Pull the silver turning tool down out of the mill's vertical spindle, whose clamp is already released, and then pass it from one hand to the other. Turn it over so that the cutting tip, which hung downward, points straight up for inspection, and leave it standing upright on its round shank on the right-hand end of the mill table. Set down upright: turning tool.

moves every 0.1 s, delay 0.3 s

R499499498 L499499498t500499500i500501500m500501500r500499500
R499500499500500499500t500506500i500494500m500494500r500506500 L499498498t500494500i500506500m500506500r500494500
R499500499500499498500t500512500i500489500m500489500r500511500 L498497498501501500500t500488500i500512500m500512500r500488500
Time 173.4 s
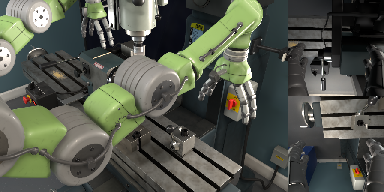C534 R558617410500600500435500576126t518426647i518574647m482574647r482426647e500570360 L452610518500600500565500424126t518574647i518426647m482426647r482574647e415564452

R498502502499497494500t500511500i500489500m500489500r500511500 L495493499504502500500t500489500i500511500m500511500r500489500
R498504505498494489500t500509499i500490499m500490499r500510499e495505503 L490489499508504499500t500491500i500511500m500511500r500489500e496515493
R498505508498490483500t500506500i500489500m500489500r500511500e492501503 L485483495512505499500t500494500i500511500m500511500r500489500e492523485
R496505510497486476500t500505500i500489500m500489500r500511500e487501501 L481479489516506499500t500495500i500511500m500511500r500489500e488527476
R494504510496483472500t500505500i500488500m500488500r500512500 L480477479518505498500t500495500i500511500m500511500r500489500
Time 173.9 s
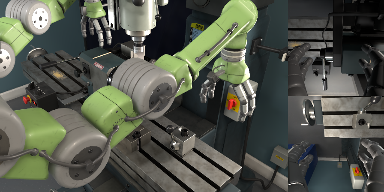C534 R558618412506600499433505574108t518438647i518562647m482562647r482438647e498572361 L451608519500600504564503423107t518562647i518439647m482439647r482562647e415565451

R492502509496481470500t500507500i500489500m500489500r500511500 L480479469519503497500t500493500i500511500m500511500r500489500
R493499507495480471500t500508500i500489500m500489500r500511500 L484482459518501496500t500492500i500511500m500511500r500489500
R494496506494479472500t500508500i500495500m500495500r500505500 L489487451516499493500t500492500i500504500m500504500r500496500
R494496505493478472500t500509500i500495500m500495500r500505500e483519491 L495493446512497490500t500491500i500505500m500505500r500495500e483537454
R493496505491478473500t500509500 L500497442509497488500t500491500i500504500m500504500r500496500
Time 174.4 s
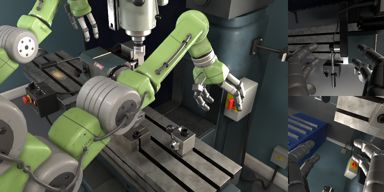C534 R557620418549587499425542551081t518448647i518545647m482545647r482455647e482580359 L442598510507594534558524422080t518551647i518455647m482455647r482545647e407581436

R492495506491478473500t500501500i500493499m500493499r500507499 L504502442504498486500t500501500i500501500m500501500r500499500
R491494506490478473500t500512499i500478496m500478496r500522496 L508505442500499484500t500493499i500516498m500516498r500484498
R489494506489478474500t500502500i500497500m500497500r500503500 L512510443495500484500t500497500i500502500m500502500r500498500
R489495507488478474500t500501500i500506501m500506501r500494501 L517514445491502485500t500496500i500499500m500499500
R488496509487479474500 L521517448488504486500t500499500
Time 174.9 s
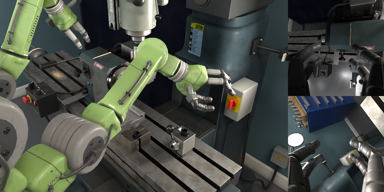C534 R554616422582556515443581513061t518459647i518536646m482536646r482464646e466595348 L441595482524582551567524429064t518542647i518462647m482462647r482538647e396599410

R486497509487479474500 L523519451485505487500r500503500
R500500500500500500500i500503500m500503500 L500500500500500500500
hold
Rr500499500
hold
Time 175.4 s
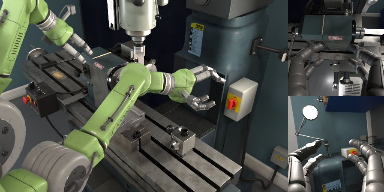C534 R551613425590532531471595487059t518462647i518537647m482537647r482463647e458604339 L447599463540581543568505427057t518537647i518464647m482464647r482536647e387605396

hold
hold
R499499499500499499500 L501499498500501500500
R498499501499498498500 L503500497500503501500
R495499503497495494500 L507500492500509502500e505500504
